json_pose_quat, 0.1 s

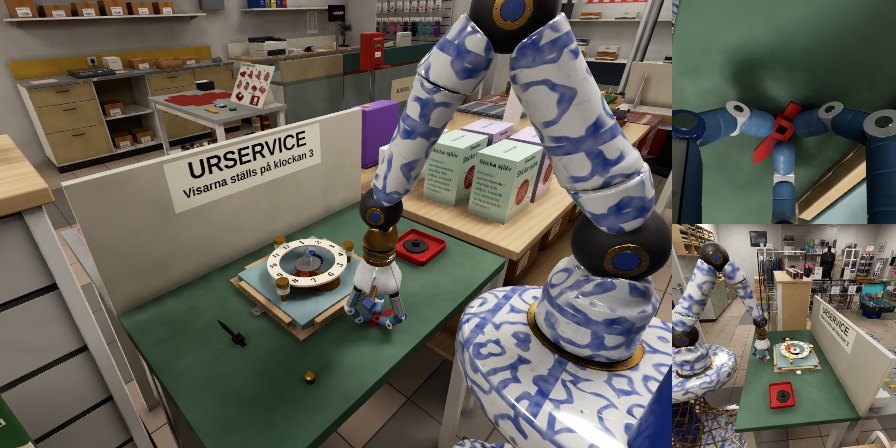R 369 138 5, 0 1 -100, 100 1 0, 17, tips 0 -17 133, 14 8 133, -15 8 133. Base. Camera 11 580 549, 63 -60 -49, -70 -72 -2
{"arm": {"position": [0.369, 0.138, 0.005], "rotation": [0.004, -0.704, -0.710, -0.002], "gripper": 0.017, "thumb": [0.000, -0.017, 0.133], "index": [0.014, 0.008, 0.133], "middle": [-0.015, 0.008, 0.133]}, "base": [0.000, 0.000, 0.000]}

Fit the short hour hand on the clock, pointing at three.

{"arm": {"position": [0.369, 0.138, 0.006], "gripper": 0.002, "thumb": [0.000, -0.015, 0.131], "index": [0.010, 0.006, 0.130], "middle": [-0.011, 0.006, 0.130]}}
